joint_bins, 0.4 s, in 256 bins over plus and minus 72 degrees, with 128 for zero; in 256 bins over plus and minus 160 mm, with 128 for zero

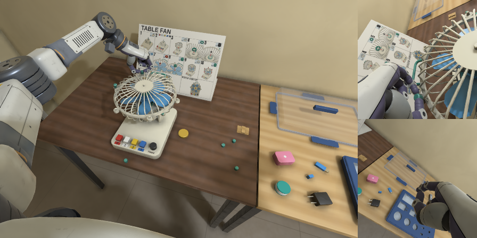R joints 116 111 -63 128 103 -101 19, 279 -451 425, 0 0 -100, 100 0 0, 0, tips 33 78 94, 29 110 121, 5 41 64, -10 38 59, -22 37 54. L joints 78 44 -74 48 111 -71 -63, 683 353 174, 0 0 -100, -50 87 0, 2, tips 19 -33 107, 19 -57 108, 7 -45 63, -10 -43 56, -22 -42 51. Torso joints 683. Base. Head 17 50. Camera 123 22 630, 61 18 -77, 29 -96 0

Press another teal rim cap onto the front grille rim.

128 127 128 128 128 128 128 0 128 128 128 128 128 128 128 128 128 128 128 128 128 128 128 127 127 128 126 128 128 126 1 128 126 127 128 128 128 128 128 128 128 128 127 128 128 128 128 128 128 128 128 128
